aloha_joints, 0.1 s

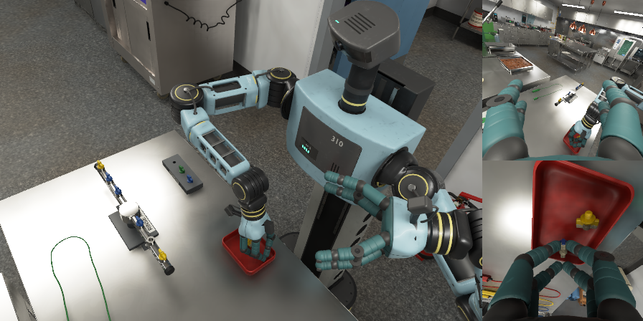R joints 90 23 -97 115 -94 66 75, 353 51 891, 0 29 -96, -96 -28 -9, 5, tips 18 -9 131, 19 12 132, -19 7 131, -19 -8 130. L joints 34 63 21 123 -68 71 -80, 414 232 1291, 60 -78 -19, -74 -63 24, 112, tips 19 66 131, 19 -66 131, -19 -66 131, -19 66 131. Torso joints 658. Base. Camera 745 395 1738, -47 -53 -70, -79 61 6
[0.597, 1.107, 0.371, 2.152, -1.188, 1.241, -1.396, 1.00, 0.019, 0.066, 0.131, 0.019, -0.066, 0.131, -0.019, -0.066, 0.131, -0.019, 0.066, 0.131, 1.564, 0.401, -1.702, 2.005, -1.648, 1.156, 1.317, 0.04, 0.018, -0.009, 0.131, 0.019, 0.012, 0.132, -0.019, 0.007, 0.131, -0.019, -0.008, 0.130, 0.658, 0.000, 0.000, 0.000]

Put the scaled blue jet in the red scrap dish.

[0.596, 1.107, 0.372, 2.152, -1.188, 1.241, -1.396, 1.00, 0.019, 0.066, 0.131, 0.019, -0.066, 0.131, -0.019, -0.066, 0.131, -0.019, 0.066, 0.131, 1.604, 0.414, -1.655, 2.020, -1.593, 1.199, 1.314, 0.25, 0.018, -0.025, 0.130, 0.019, 0.027, 0.131, -0.019, 0.023, 0.130, -0.019, -0.022, 0.130, 0.658, 0.000, 0.000, 0.000]
